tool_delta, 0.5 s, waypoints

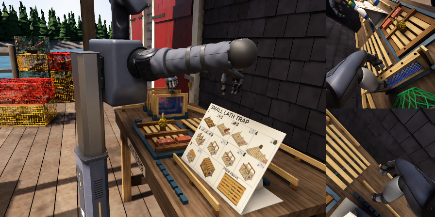R 320 234 1131, -2 100 -1, 83 2 56, 59, tips 15 10 124, 24 84 125, 6 84 125, -10 40 66, -22 39 59. L 60 337 1654, 15 99 4, -34 1 94, 32, tips 15 -23 124, 24 -70 125, 6 -70 125, -10 -40 66, -21 -39 59. Base. Camera 545, 0 27 96, 100 -2 0

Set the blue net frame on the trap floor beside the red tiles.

R501500500500500500501t500500500i500500500m500500500r500500500l500500500 L505500527t500500500i500500500m500500500r500500500l500500500 B500500500
